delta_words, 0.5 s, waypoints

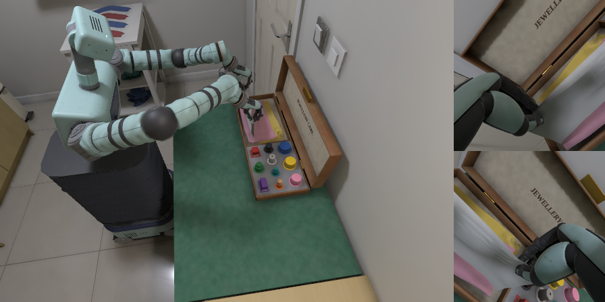R 53 742 716, 0 100 0, 99 0 13, 0, tips 13 31 104, 18 43 105, 4 45 105. L 28 742 906, 0 100 0, -99 0 -13, 1, tips 13 -31 104, 17 -43 105, 4 -44 105. Base. Camera 883, -5 80 60, 100 7 0

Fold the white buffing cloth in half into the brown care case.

R right 18 down 20 away 3 tipaway 0 close 1t501511496i499493497m500496498 L right 19 down 21 away 3 tipaway 0 close 1t501490496i499507497m499504498 B500500500
